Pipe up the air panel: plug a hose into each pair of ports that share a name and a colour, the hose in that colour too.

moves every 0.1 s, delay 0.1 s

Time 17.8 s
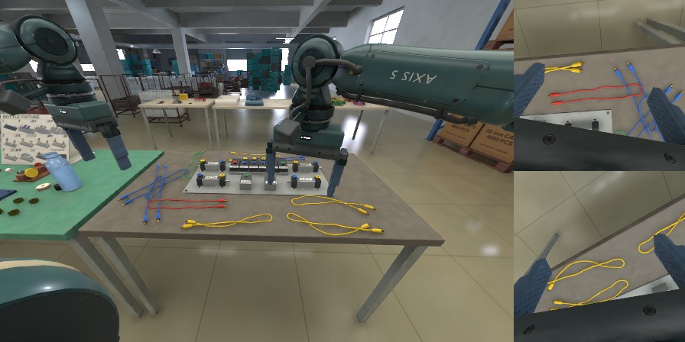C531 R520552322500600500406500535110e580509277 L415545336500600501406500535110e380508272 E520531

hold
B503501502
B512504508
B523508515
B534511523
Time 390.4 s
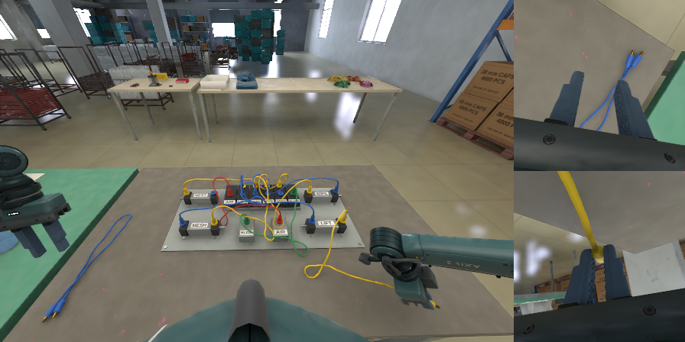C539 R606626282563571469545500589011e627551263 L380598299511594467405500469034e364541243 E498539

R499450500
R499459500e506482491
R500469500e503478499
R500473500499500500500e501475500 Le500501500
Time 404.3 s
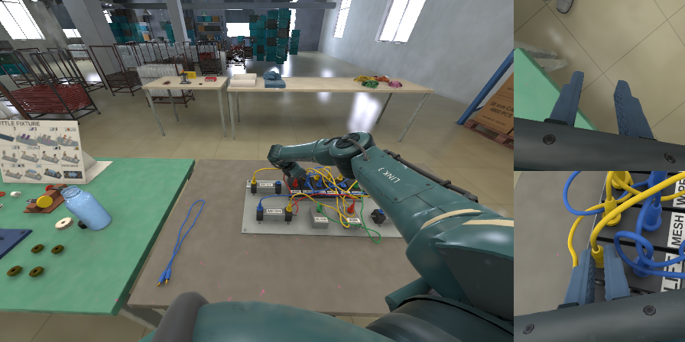C539 R554627399567570526536500407011e553552329 L364598259520594472419500441034e366542201 E480539

hold
hold
R500499500
R500501500500500500513
hold
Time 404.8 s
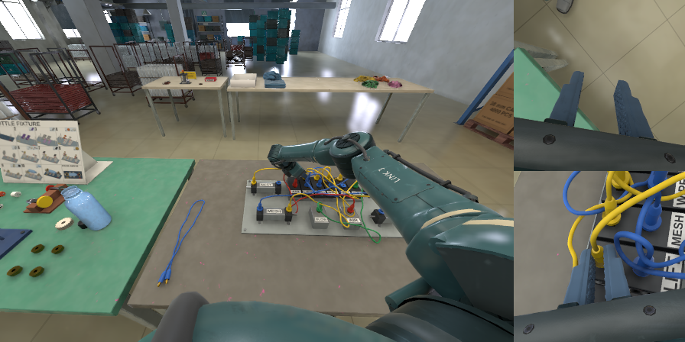C539 R554627399566570525536500407014e553552329 L364598259520594472419500441034e366542201 E480539

R499502500
R500502500500500500500
R500501499
R498496498
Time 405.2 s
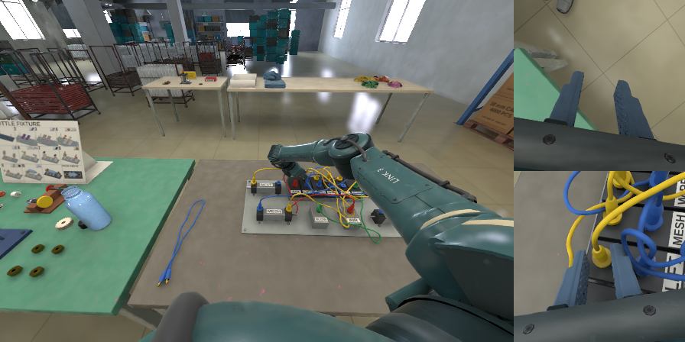C539 R554627399566571525536500407024e553552329 L364598259520594472419500441034e366542201 E480539

R495491498
R492484497
R491477496
R494468497
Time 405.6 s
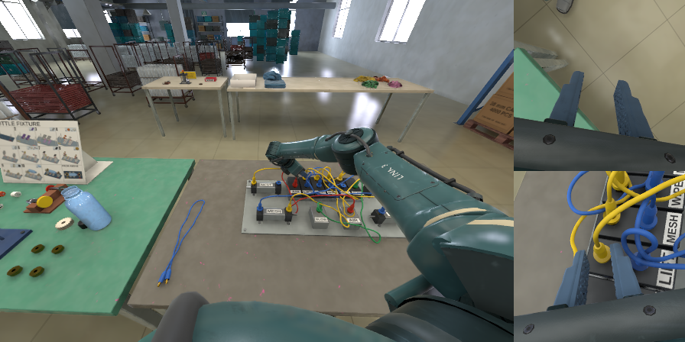C539 R551620398566571526536500407024e555547330 L364598259520594472419500441034e366542201 E480539

R497463498
R500460500
R500461500
R500467500
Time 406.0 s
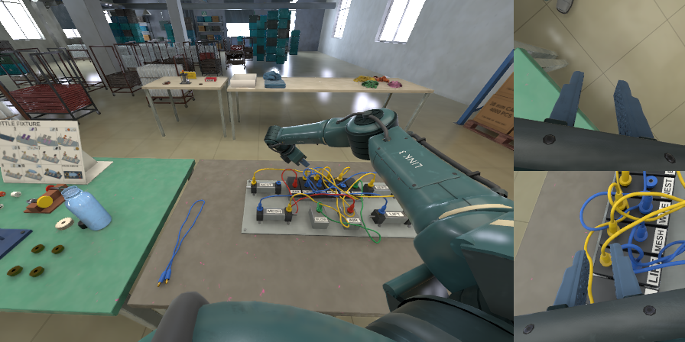C539 R550604398566571526536500407024e559537330 L364598259520594472419500441034e366542201 E480539

R500474500
R500485500
hold
hold
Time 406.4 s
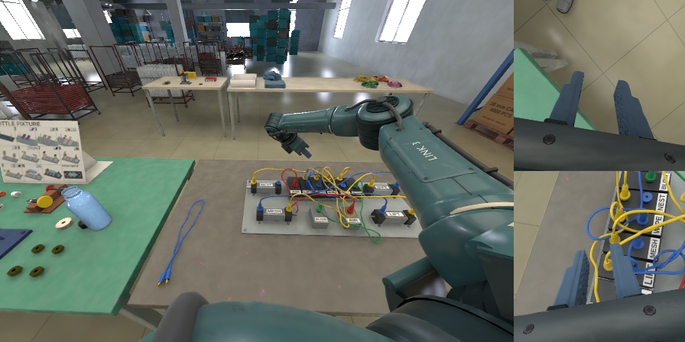C539 R550596398566571526536500407024e561534330 L364598259520594472419500441034e366542201 E480539

hold
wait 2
B500498494
B500495483
B500492471
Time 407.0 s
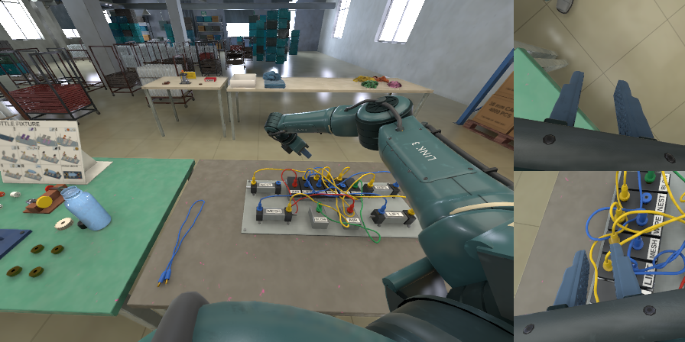C539 R550596398566570526536500407024e562534329 L364598259521594472419500441034e367542203 E480539

B500489460
B500487449
B500485440
B500483434
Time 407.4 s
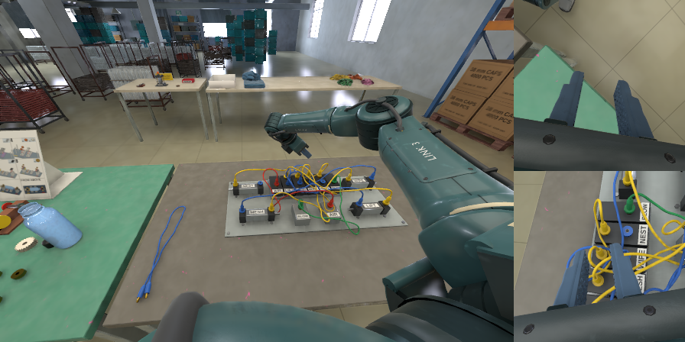C539 R550597398566570525536500407024e564534328 L364598259520594472419500441034e367542205 E480539

B499481429
B499479424
B499479423
B499480424
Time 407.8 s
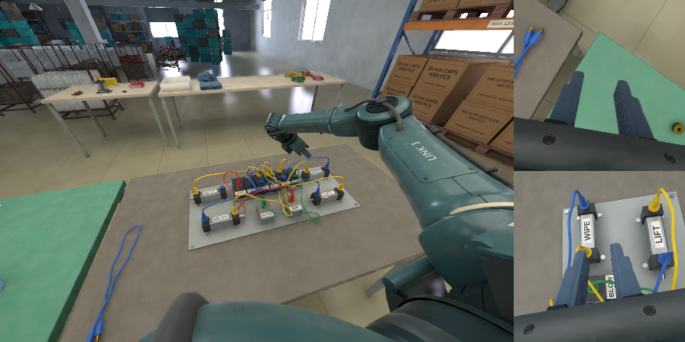C539 R550597398566570525536500407024e565534328 L364598259520594472419500441034e367542205 E480539

B499481427
B500482430
B500483436
B500485445
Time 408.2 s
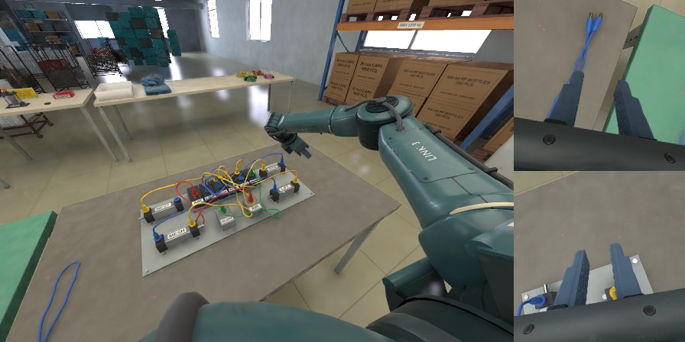C539 R550597398566571526536500407024e564534328 L364598259520594472419500441034e367542204 E480539

B500488455
R499499499500500500500 B500491464
B500494475
B500497487
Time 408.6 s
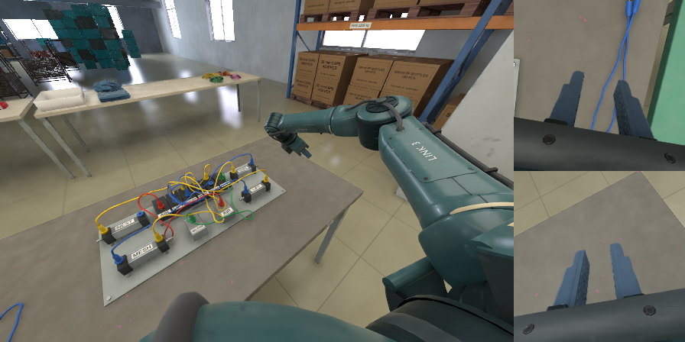C539 R550597398566571526536500407024e562534329 L364598259520594472419500441034e366542202 E480539

hold
hold
hold
hold
